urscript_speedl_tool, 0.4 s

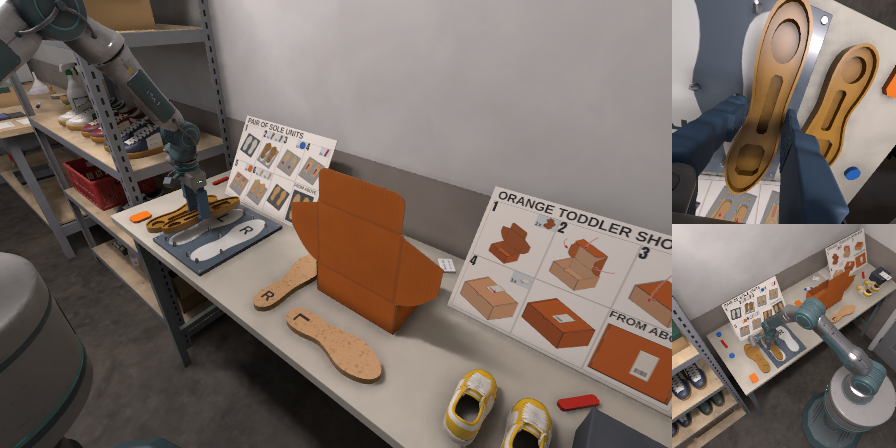R -441 548 926, -9 99 6, -76 -11 64, 45. Base. Camera 613, 0 54 84, 100 -1 0

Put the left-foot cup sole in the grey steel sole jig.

speedl(in_tool([0.000, 0.000, 0.004, 0.00, 0.00, 0.00]), a=5)
rq_move(155)
set_base([0.000, 0.000, 0.000])
